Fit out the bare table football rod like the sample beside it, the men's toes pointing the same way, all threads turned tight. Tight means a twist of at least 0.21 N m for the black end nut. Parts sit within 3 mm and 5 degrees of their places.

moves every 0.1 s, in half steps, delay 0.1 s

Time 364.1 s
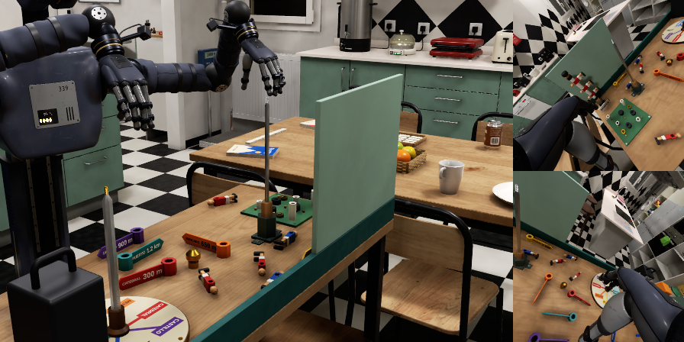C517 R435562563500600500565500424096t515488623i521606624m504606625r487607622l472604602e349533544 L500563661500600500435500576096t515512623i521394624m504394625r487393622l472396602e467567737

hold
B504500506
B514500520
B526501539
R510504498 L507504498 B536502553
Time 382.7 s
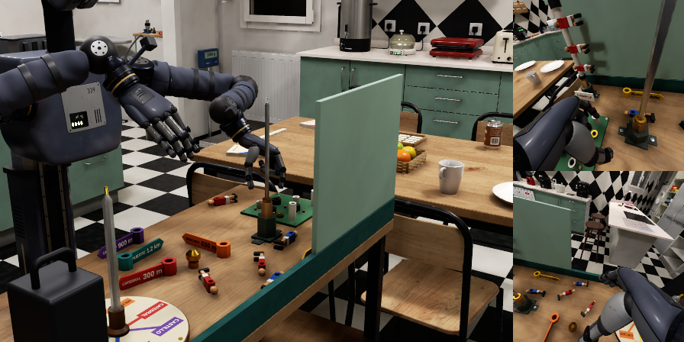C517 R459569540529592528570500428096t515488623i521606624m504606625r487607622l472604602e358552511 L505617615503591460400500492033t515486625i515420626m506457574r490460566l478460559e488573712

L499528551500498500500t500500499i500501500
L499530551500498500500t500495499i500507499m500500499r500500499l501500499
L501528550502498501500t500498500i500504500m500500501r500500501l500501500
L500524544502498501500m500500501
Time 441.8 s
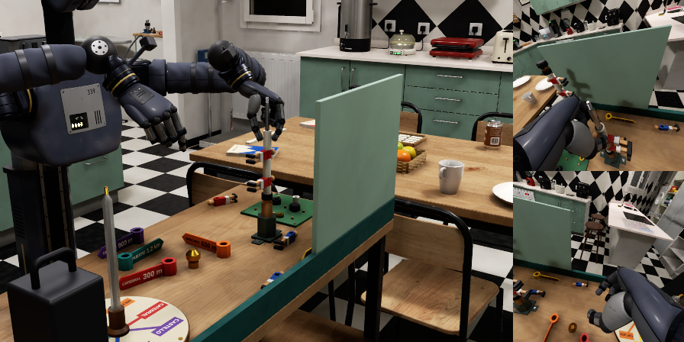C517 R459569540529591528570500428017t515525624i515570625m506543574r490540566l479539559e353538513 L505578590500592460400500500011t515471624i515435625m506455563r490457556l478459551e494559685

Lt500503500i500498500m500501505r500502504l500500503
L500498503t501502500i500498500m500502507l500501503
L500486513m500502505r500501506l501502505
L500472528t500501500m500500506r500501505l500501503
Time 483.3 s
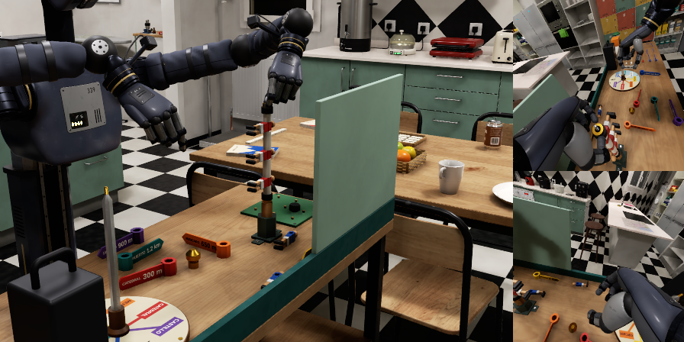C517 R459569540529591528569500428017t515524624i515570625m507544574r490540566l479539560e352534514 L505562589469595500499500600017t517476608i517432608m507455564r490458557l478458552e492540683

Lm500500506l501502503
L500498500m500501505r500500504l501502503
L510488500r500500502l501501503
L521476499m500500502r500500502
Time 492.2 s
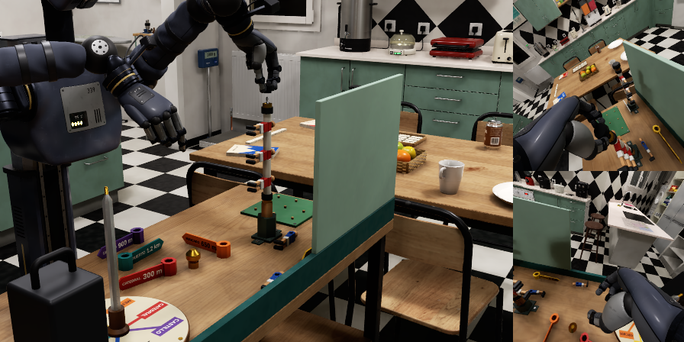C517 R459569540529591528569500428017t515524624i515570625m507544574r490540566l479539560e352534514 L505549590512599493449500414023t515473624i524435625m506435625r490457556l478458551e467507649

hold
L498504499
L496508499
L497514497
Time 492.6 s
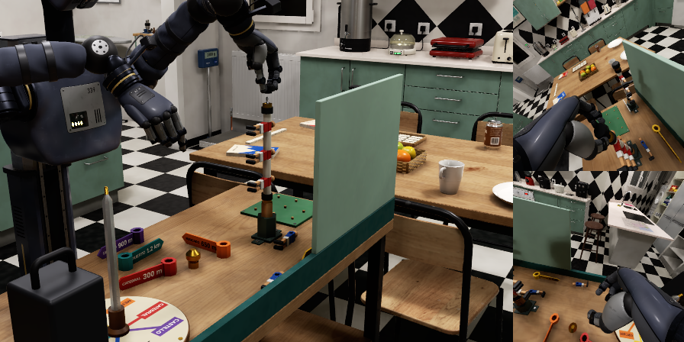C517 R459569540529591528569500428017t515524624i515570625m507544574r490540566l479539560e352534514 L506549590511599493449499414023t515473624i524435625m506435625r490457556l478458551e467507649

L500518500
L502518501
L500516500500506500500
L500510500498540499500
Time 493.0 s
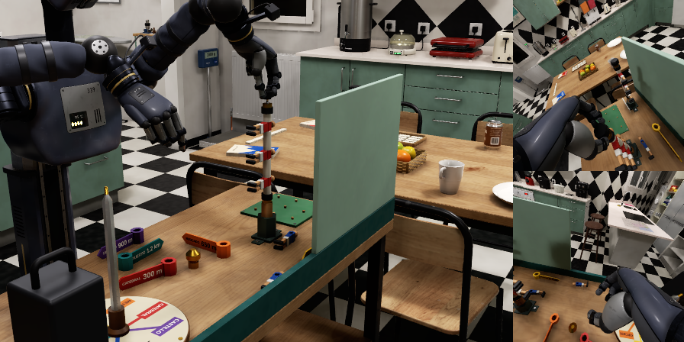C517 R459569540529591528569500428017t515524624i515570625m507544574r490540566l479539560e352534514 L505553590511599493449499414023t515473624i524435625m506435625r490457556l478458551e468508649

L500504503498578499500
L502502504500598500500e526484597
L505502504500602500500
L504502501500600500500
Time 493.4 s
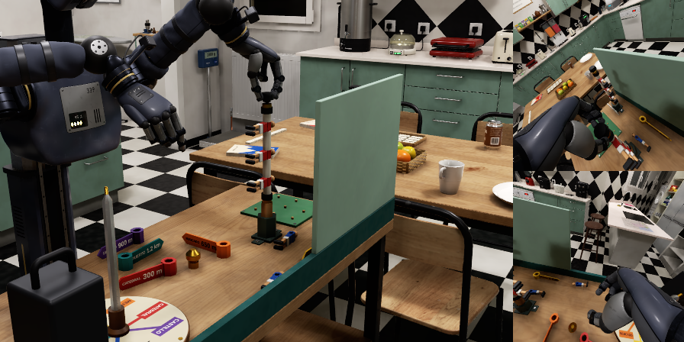C517 R458569540529591528569500428017t515524624i515570625m507544574r490540566l479539560e352534514 L505554590507599488415500447023t516473625i524435625m506435625r490457556l478458551e472506663

L503502500500600500500e535526596
L503502500500600500500
L503502500500600500500
L503502500499600502500e532556562
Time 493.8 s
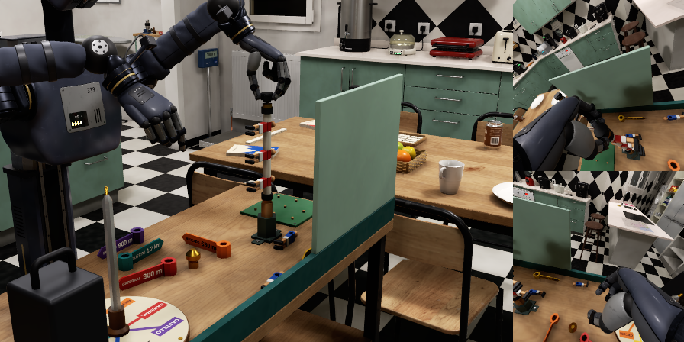C517 R459569540529591528569500428017t515524624i515570625m507544574r490540566l479539560e352534514 L505554590497599487402500519023t516473625i524435625m506435625r490457556l478458551e480511683

L503502500499600502500
L503502497497600500500
L503502497497600500500
L503502497500600500500e522548474
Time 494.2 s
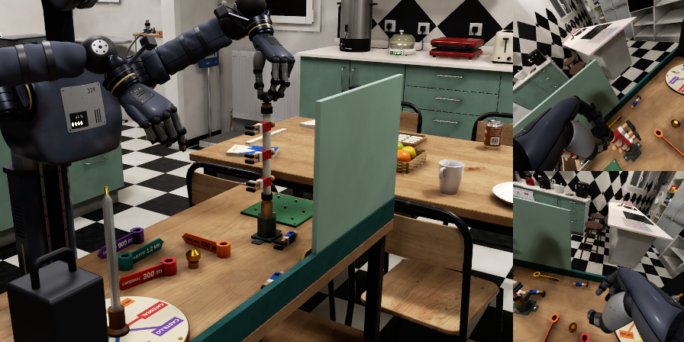C517 R459569540529591528569500428017t515524624i515570625m507544574r490540566l479539560e352534514 L505554590488599493448500586023t516473625i524435625m506435625r490457556l478458551e488526691

L503502497500600500500
L500502497500600500500
L498502496500602500500
L498502496500602500500e491512389
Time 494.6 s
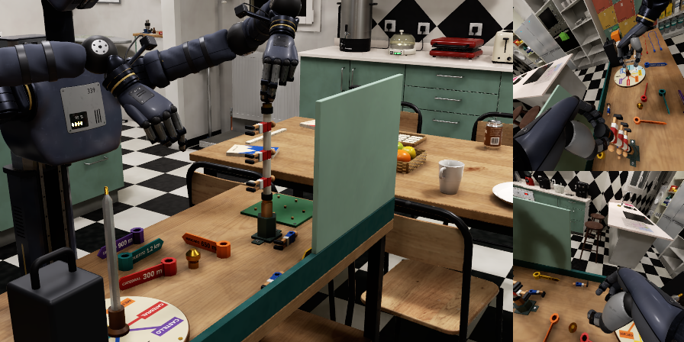C517 R459569540529591528569500428017t515524624i515570625m507544574r490540566l479539560e352534514 L506554590486599501510500599023t516473625i524435625m506435625r490457556l478458551e490533682

L497502497500594500500
L496502499500560500500
hold
L500500503501504498500
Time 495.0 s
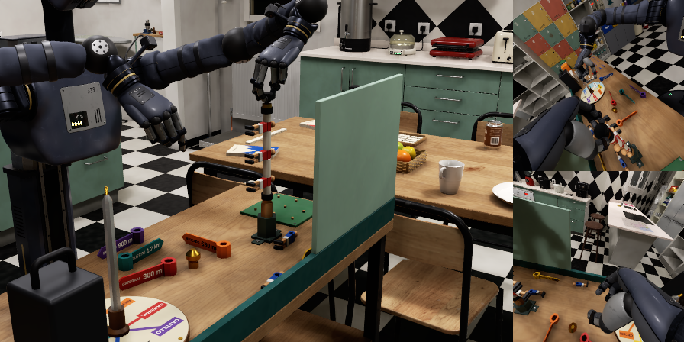C517 R459569539529591528569500428017t515524624i515570625m507544574r490540566l479539560e352534514 L505554589489599508567501574023t516473625i523435625m506435625r490457556l478458551e487534661

hold
Lt499483495
hold
hold
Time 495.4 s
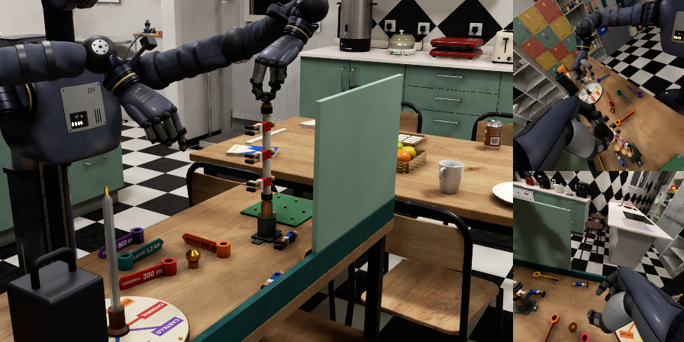C517 R459569540529591528569500428017t515524624i515570625m507544574r490540566l479539560e352534514 L505554590489599509568501573023t516473625i523435625m506435625r490457556l478458551e487534660

hold
R511512512504498495500t500495500i500505500 L502502501500494500500t500491498i499504499m500505498
R525528523508496494500 L504502501500482500500t500499500i500501500m500501500
R538546536513492490500 L504502501500450500500t500501500i500499500m500499500e517500571
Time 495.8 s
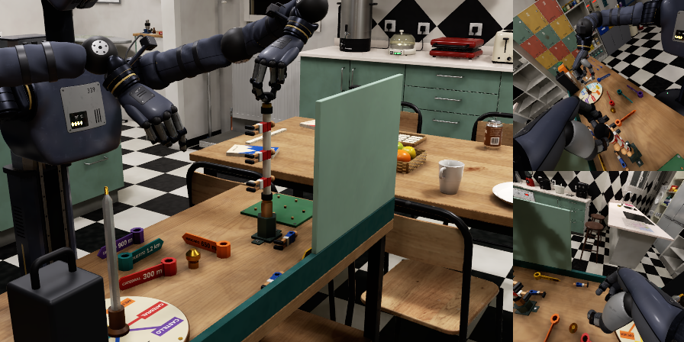C517 R459570541530591529570500428019t515523624i515571626m507544574r490540566l479539560e352535514 L505554590489599509567501574023t515473625i523435625m506435625r490457556l478458551e487534660

R550556546517490486500i500501500 L503502503500420500500t501502500i500497500m500498500
R556564554518490484500 L501502508500402500500t501503500i500496500m500496500e510488620
R556564554520490482500 L499500507499396502500t501506500i500493500m500494500r500501502l500501501
R555566553520490482500 L496498502497398500500t500504500m500495500r500501504l501502503
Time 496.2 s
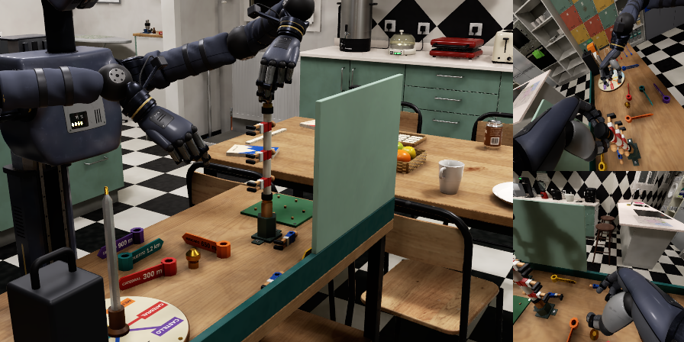C517 R472583552536582543575502434024t515519624i515574626m507544574r490540566l479539560e363544513 L506555590486599502512499599030t515477625i524431626m506431625r490457556l478458551e490532684

R555566550520492482500 L496498499498400499500i500497500r500502507l501502505e479452557
R556564549518492484500 L496498499500400500500
R555564550518490484500 L496498502499400502500t500499500r500500503
R551556548517492486500e544560516 L496500502499400502500r500500502l500500502e486472499
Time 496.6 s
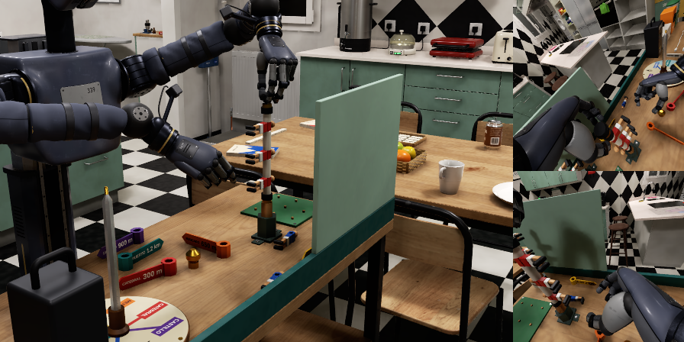C517 R484596563542571557580501440024t515519624i515574626m507544574r490540566l479539560e373558515 L505554590489599492441500581038t515480625i524427626m506427625r490460562l479460556e485521692

R544544541513494487500 L497500500500398500500r500500502e466436459
R535528536509498492500 L498500496502396501500r500500502l500500502
R526514532 L497496497500394500500t500497500i500503500m501502500r500500502l500500502e455434419
R521504528501500498500 L494500498500394500500t500494500i500506500m501505500
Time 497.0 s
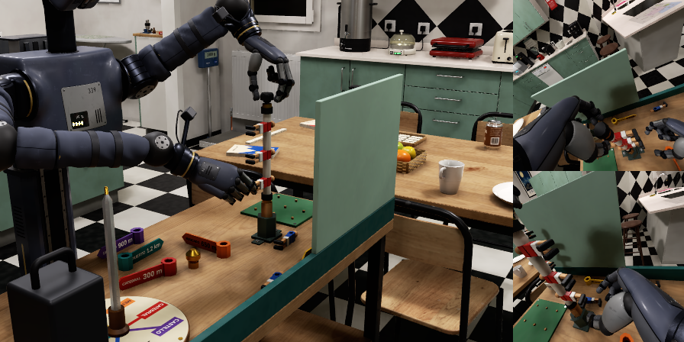C517 R493604573544562565582501443025t515519624i515574626m507544574r490540566l479539560e381566519 L505554590497599486402500519037t515479625i524427626m506427625r490459565l478461558e478509681

R520500529t500502500i500498500 L498498499502394501500t500494500i500506500m500505500
R512500520t500505500i500494500 L498500499502396501500t500498500i500502500m500501500e463486391
R502500510 L498502496502398501500t501491498i500505499m500504499r500500499l501500499
Rt500504500i500495500 L494502495502430501500t501485496i499507498m500507498r500500497l501500497
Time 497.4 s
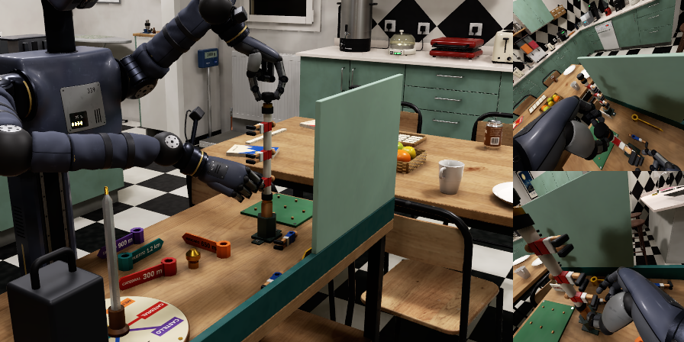C517 R496605578544562565582500443021t515521624i515572626m507544574r490540566l479539560e385568520 L506554590507599487412500453027t515474625i524433626m506432625r490459566l478461559e472505665

R497500500t500501500i500497499 L495502496502476501500t501487496
Rt501508499i501490498m500500498r500501499l500500499 L500502503499530502500t502489497r500500497l501500497
Rt500498500i500503500m499500500r500501500l501500500 L502500507499574502500t502491498r500500497e522488577
Rt500493501i500509501m500500501 L502500507500598500500l500500498
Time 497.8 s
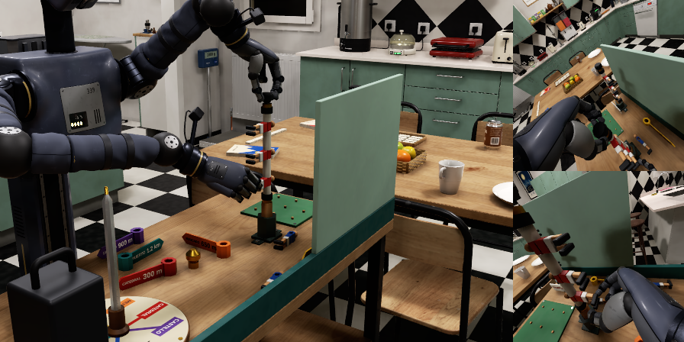C517 R495605578544562565582500443011t515528624i516564624m507544573r490540565l478539559e384568520 L505554589508599488419500441023t516472624i524434625m506433625r490460562l479460556e472505663

Rt499491501i499511501m500500501r500500501 L500500503500604500500t499491498i499505499m500504499r500500497l500500498
R501500498t500495500i499505500 L503500500500604500500i500504499m500503499l500500498e537530600
L503500500499606502500t498492498r500499497l500499498
R495500491 L502500501499606502500t498493498i500503499m500502499e535554580
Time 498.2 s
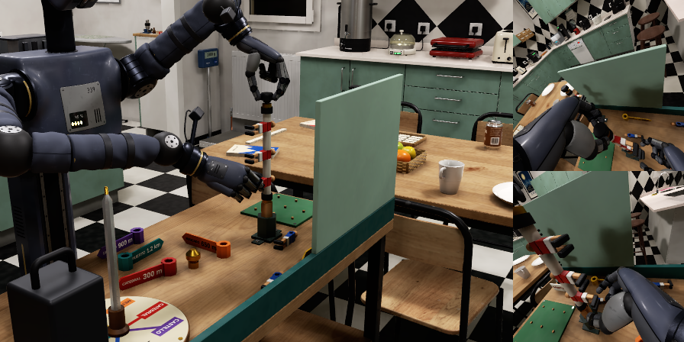C517 R496605578544562565582500443025t515519625i515574626m506544574r490540566l479539560e385568521 L505554590499599486400500504024t516472624i524434625m506434625r490460559l479460553e477508679

R485500477 L502500501497604500500l500499499
R477500468 L501500498498602499500r499498499
R477500465 L503500497498602499500t499492498i499505499m500504499e541584510
R483500476 L504500498499600502500t499490498i499506499m500506498l500499499e540586483
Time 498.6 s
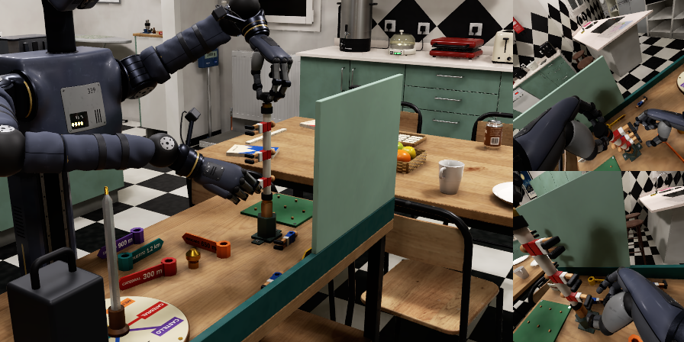C517 R493605574545562565582500443025t515519624i515574625m506544574r490540566l479539560e381567518 L505554590490599491431500573024t516472624i524433625m506433625r490458557l478459552e485520692

L506500499499600502500t500491498i499505499m500505498
L504500498500602500500t499493498i499503499m500504499r500500499
R500500500 L503500497498602499500
L500500497498604499500t499492498i499504499
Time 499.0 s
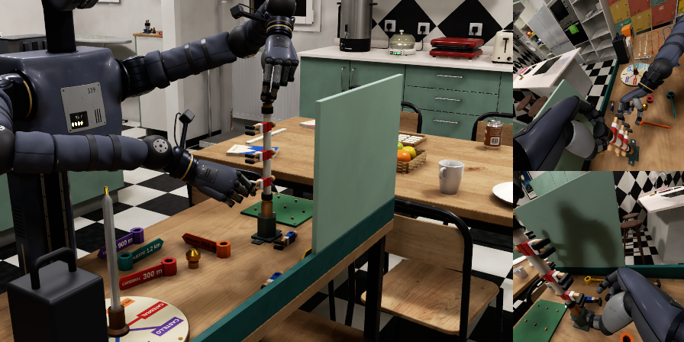C517 R491605571544562565582500443025t515519624i515574625m506544574r490540566l479539560e378566517 L506554590486599500499500600024t516472624i524434625m506433625r490457557l478458551e491535684

L498500496500602500500t499491498e481492381
L498500496500580500500t499495499i500503499m500502499
L498500499501536498500t500499500i500501500m500501500
L499500502501484498500t500501500i500498500m500499500
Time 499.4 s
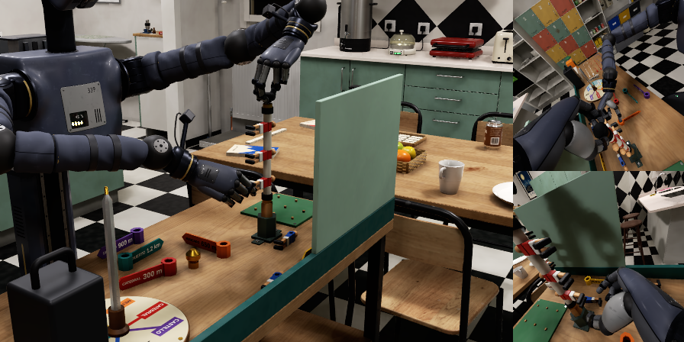C517 R491605571544562565582500443025t515519624i515574625m506544574r490540566l479539560e378566517 L506554589488599508566502575024t516473624i524434625m506433625r490457556l478458551e488535661

L501500506501434498500t500503500i500497500m500497500e520500589
L504500508501406498500t500504500i500496500m500496500
L499500507500396500500t500504500i500496500m500496500e505484613
L496498502498396499500r500501502l500501501
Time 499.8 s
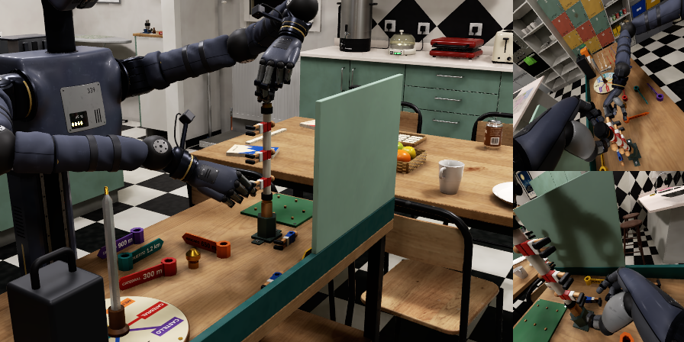C517 R491605571544562565582500443025t515519624i515574625m506544574r490540566l479539560e378566517 L506555590487599505531500595030t515476624i524431625m506430625r490457556l478458551e491535675

L494500501498400499500l500501502
L497500500499400502500t500501500r500501504l500501503e480454546
L499500502499400502500t500501500
L497498500499400502500r500503504l501501505
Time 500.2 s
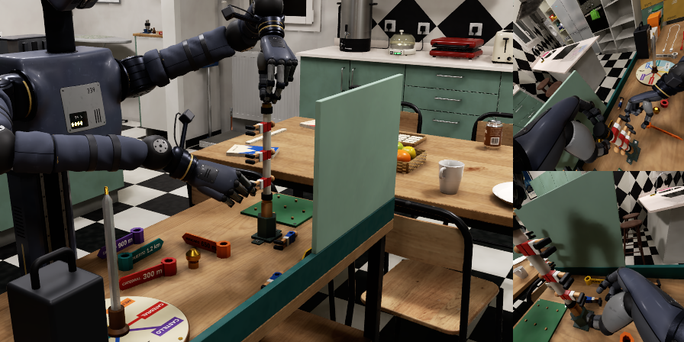C517 R491605571544562565582500443025t515519624i515574625m506544574r490540566l479539560e378566517 L506555590487599494457500590036t515478624i524428625m506428625r490459559l478459553e488528691

L496498499500398500500r500502504
L496500499500396500500i500499500l501501504e470438449
L497500497500396500500r500500502
L497498497502396501500t500495500i500504500m500505500r500499503l500500502
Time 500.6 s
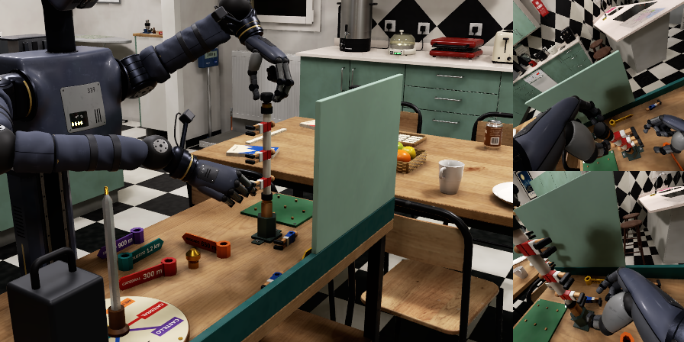C517 R491605571544562565582500443025t515519624i515574625m506544574r490540566l479539560e378566517 L505555590495599486407500537036t515479624i524428625m506428625r490461564l478461558e483516687

L497498497502394501500r500499502e464462403
L497500497502394501500i500504500m500505500
L497500497502396501500t500499500i499500500m500501500
L497502497502410501500t501489497i499505499m500505498r500500499l501500499e470502408
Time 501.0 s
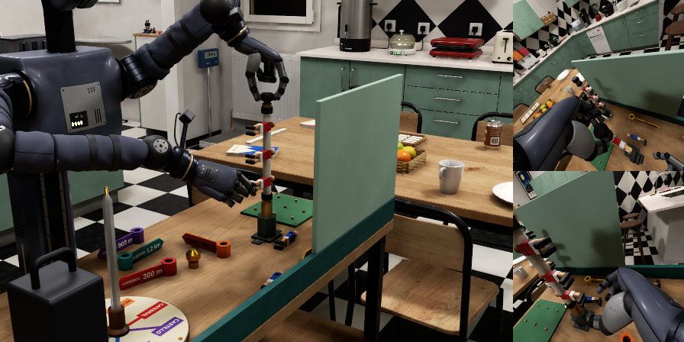C517 R491605571544562565582500443025t515519624i515574625m506544574r490540566l479539560e378566517 L505554590506599486408500462028t515474624i524431625m506432625r490460566l478461560e476508667

L497502497502452501500t502478493i499510497m499510496r500500497l501500497
L497500500500502500500t503474491i499513496m499513495
L501500506499554502500t503478493m499512496r500500497l501500497
L502500507499588502500t503479493i498512497m500511496r500500497
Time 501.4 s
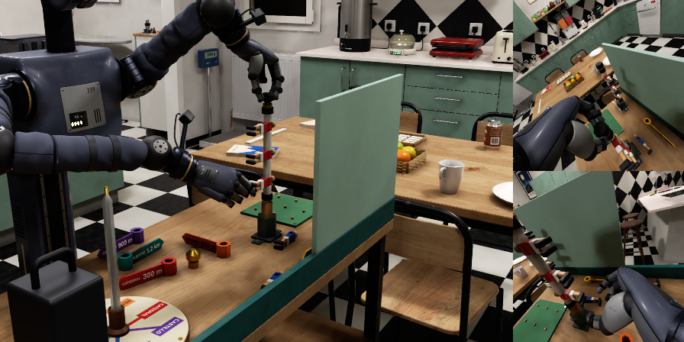C517 R491605571544562565582500443025t515519624i515574625m506544574r490540566l479539560e378566517 L505555589509599489424500435022t515471623i524433625m506435624r490460563l479461557e473508661

L502500504500602500500t502481494i498510498m500509497l500500498e531508601
L502500501500604500500t501483495i499509498m500507498r500500497l500500498
L503500500500604500500t500485496i499507498m500506498l500500498
L503500500500606500500t499488497i499506499m500505498r500499497l500499498e532548586
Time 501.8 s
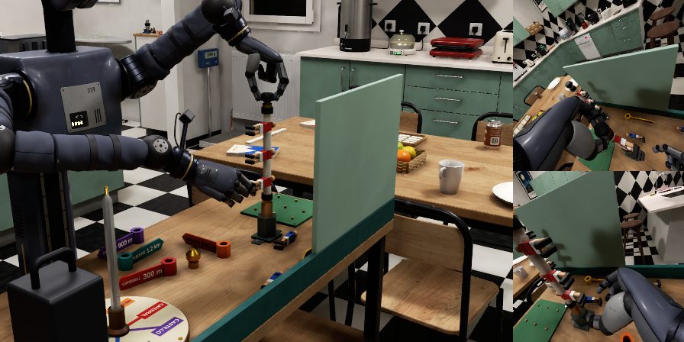C517 R491605571544562565582500443025t515519624i515574625m506544574r490540566l479539560e378566517 L505555590500599486400500494022t516471624i523433625m506435625r490460560l479460555e479510676

L503500500498606499500t499490498i499505499m500504499l500499498
L503500500497604500500t499492498m501503499r500499498l500499498
L503500500499600502500t500493498i500504499m501503499r500499499
L503500497500600500500t500494498m500502499r500499499l500499499
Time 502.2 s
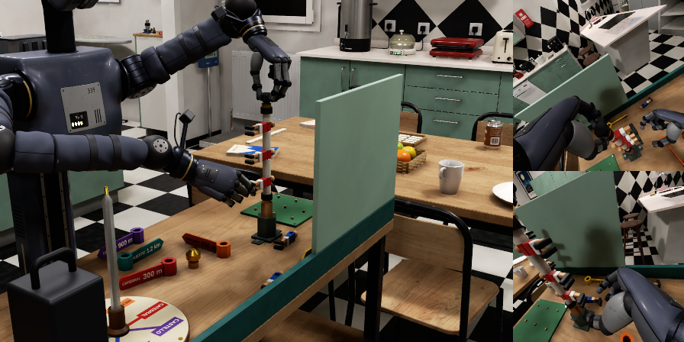C517 R491605571544562565582500443025t515519624i515574625m506544574r490540566l479539560e378566517 L505554590491599489425500566023t515472624i523433625m506435625r490459557l478459552e486522691

L503500497500600500500i500503499r500498499
L501500498498600499500t500492498i500504499m500503499
L500500497498602499500t500489498i499505499m500504499
L500500497500604497500t500487497i499507499m500506498
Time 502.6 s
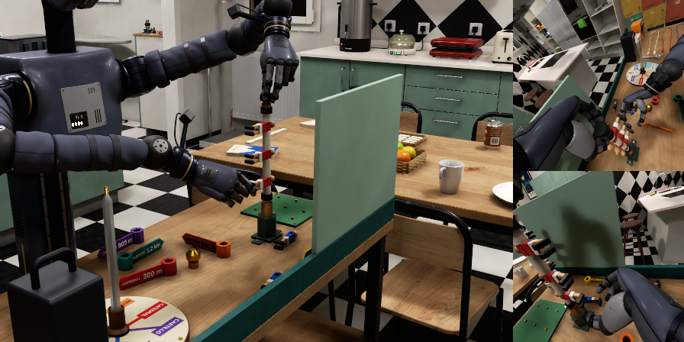C517 R491605571544562565582500443025t515519624i515574625m506544574r490540566l479539560e378566517 L506554590485599498489500599024t515472624i524432625m506434625r490458556l478458551e491533687

L498500496500604497500
L498500496500598500500t500489497i499508498e475490376
L497500497500564500500t500491498i499506499m500505499
Lt499493499i499505499m500504499
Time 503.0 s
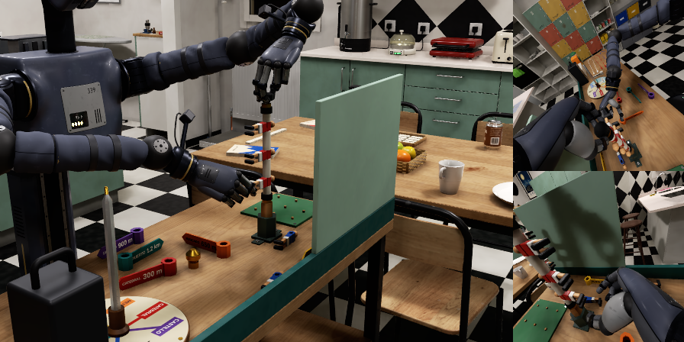C517 R491605571544562565582500443025t515519624i515574625m506544574r490540566l479539560e378566517 L506555590488599508560501580023t515472624i524433625m506435625r490457556l478458551e489536664

L500500503501504498500m500503499
L502500504t499494499i500503499m500502499r499500500
Lt500496499i500502499m500501499r499500501l501500501
Lt500497499r500501502l501501502
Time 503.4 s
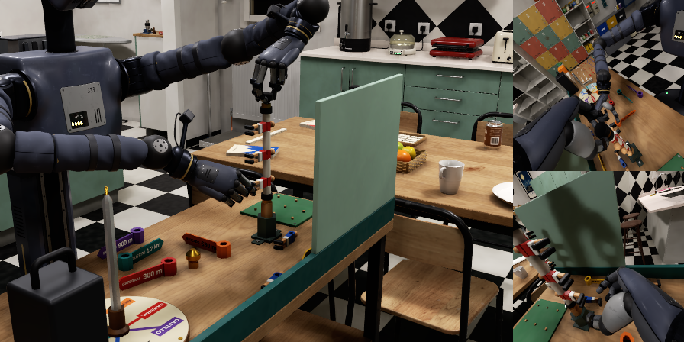C517 R491605571544562565582500443025t515519624i515574625m506544574r490540566l479539560e378566517 L506554590489599509568501573024t515473625i523433626m506435625r490457556l478458551e487535659

Lm500501500r500501503l501501503
Lt500496499m500502500r500501503
R499490502501500498500 L502500501500498500500t500497500i500501500m500501500r500500501l500500501
R498472499 L500500500500492500500t500499500i500501500m500500499r500500498l500500499
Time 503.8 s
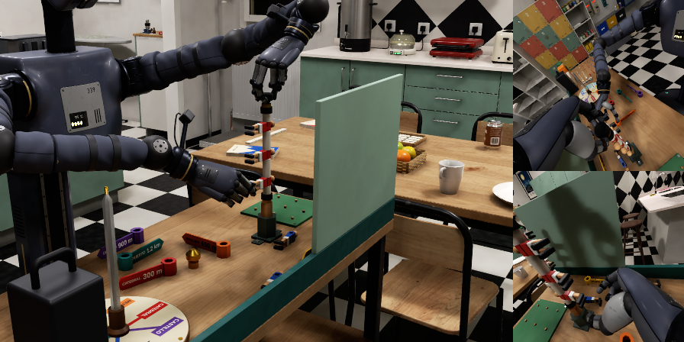C517 R491605571544562565582500443025t515519624i515574625m506544574r490540566l479539560e378566517 L506554590489599509568501573025t515473624i524433625m506434625r490459559l479459554e487535659

R498448499503500497500 L500500500500470500500t500501500i500499500m500499500
R499422502507500495500 L500500503500434500500t500503500i500497500m500497500e521502590
R497404503508500496500e489444494 L501500508500406500500t500504500i500496500m500496500r500499499l500499499
R497396503507500495500e488438495 L498498509500396500500t500505500i500496500m500495500r500500501l500500501
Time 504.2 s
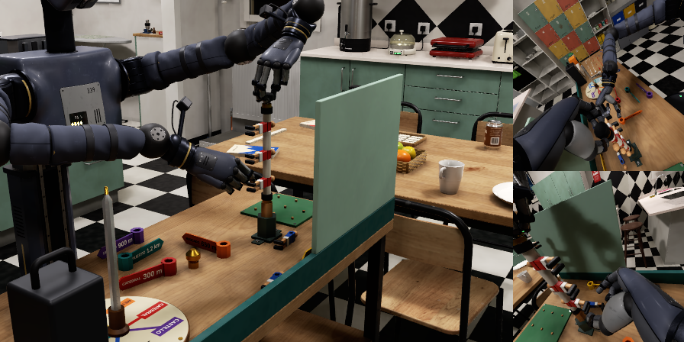C517 R491592571546558567582500443025t515519624i515574625m506544574r490540566l479539560e376558516 L506555589487599506540500592029t514475625i524430625m506432625r490459558l478459553e491535676

R499408504507500495500e493448499 L496498505497398500500i500498500m500496500r500501504
R502432507505500497500 L496498499497400500500r500501504
R507454511504500498500 L497500497500400500500l501502503
R512474517 L497500500500400500500t501500500r500500502l501502503
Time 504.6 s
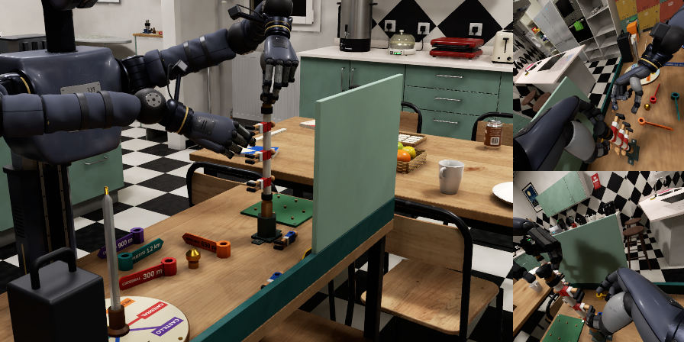C517 R491575572548554569582500443025t515519624i515574625m506544574r490540566l479539560e376550516 L506555590486599496475500597037t514479625i524428625m506428625r490459561l478459554e490531689

R515488523501500498500 L496498502499400502500r500500502l501501503e474442497
R518496525 L497498500499398502500r500500502l500500502
R516500521t500505500i500495500 L498498499500396500500r500500502l500500502
R512500510 L497500497500396500500r500500502e468442429
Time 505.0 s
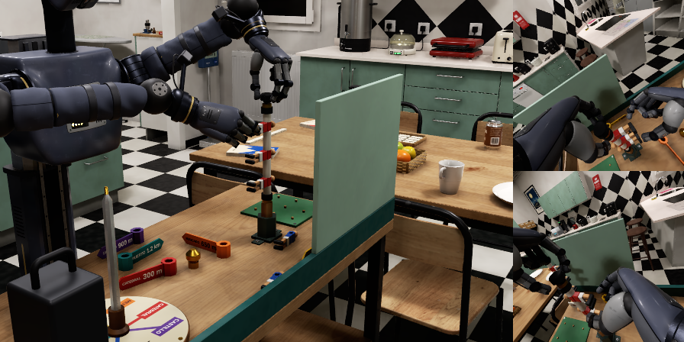C517 R494571577548553570582500443025t515519624i515574625m506544574r490540566l479539560e380549518 L505555590492599488416500554037t515479624i524428625m506427625r490459564l479461558e484519690

R507500501t500505500i500495500 L497500497502396501500t500495500i500505500m500505500l500500502
Rt501504499i501495499 L497498497502394501500
Rt500499500i500499500 L495500496502394501500t500495500i500505500m500505500e463476394
Rt500503499i500496499 L495502496502396501500t500495499m500502499l501500500
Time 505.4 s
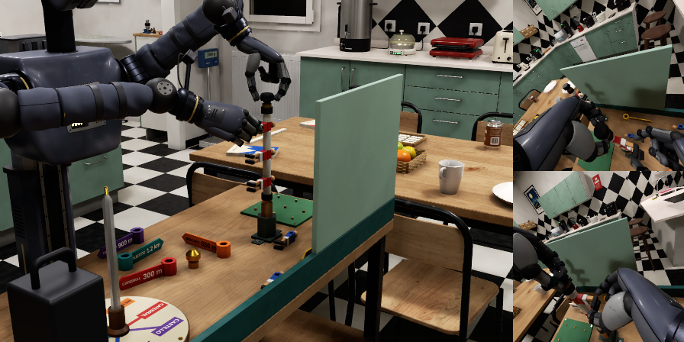C517 R496571578548553570582500443016t515525624i515568625m506544574r490540566l479539560e382549519 L505554590503599485402500480030t515476625i524431625m506431625r490459566l479461560e478509673

Rt500510498i501489498m500500497r500500497l500500498 L497500497502410501500t501485496i499507498m500507498r500500498l501499498
Rt500499501i500501501m500500499r500500499l500500499 L498502499502452501500t502479494i498510497m500510497r500500497l501500497
Rt500497501m500500501r500500501l500500501 L499500502500502500500t503482495m500509497
Ri499505501l500500501 L499500504500554500500t503484496r500500497l500500497e514490553
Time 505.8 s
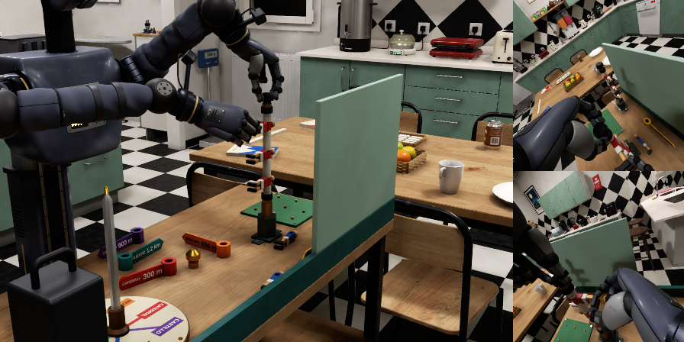C517 R496571577548553570582500443011t515528623i516564625m506543572r490540564l479539558e382549519 L505555589510599490430500428023t514472624i524434625m506433625r490459564l479461558e472509656

L502500504499588502500t503486496i499508498m500508497r500500497
L502500504499602502500t500487496m500506498l501500498e533508602
Ri500500499 L503500503500606500500t499489497i499507499m500504499r500500497l501499498
L503500500498606499500t498490497i499506499l500499498
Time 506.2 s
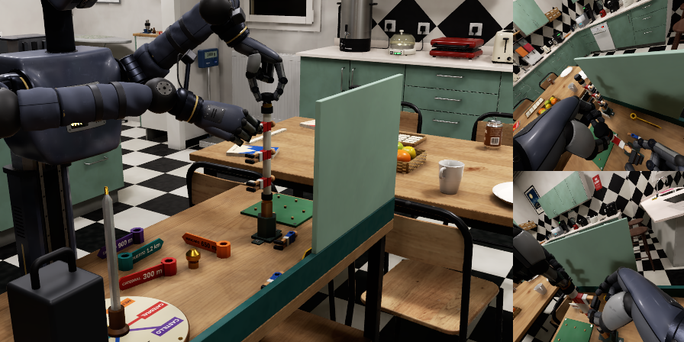C517 R496571578548553570582500443016t515525624i515569626m506544574r490540566l479539560e382549519 L505555590503599486403499475023t517472624i524434625m506435624r490459560l479461555e477509671

L503500500498604499500m500503499r500499497l500500498e532546584
L502500501500604500500t498492498i500505499l500500498
L501500498500604500500m500503499l500499498
L503500500500602500500t499493498r499499499
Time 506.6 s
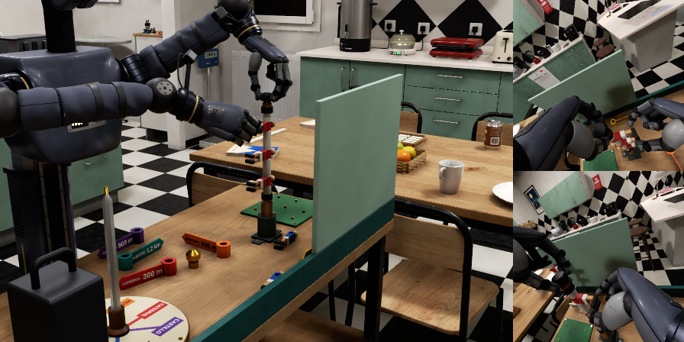C517 R496571578548553570582500443016t515525624i515568625m506544574r490540566l479539560e382549519 L505555590493599488414500551024t516472624i524434626m506434625r491459557l479460552e484518689

L504500498500600500500i499504499m500503499
L501500498500600500500t499493499r499499499l500499500
L501500498500600500500r500499499
L501500498498602499500t500492498
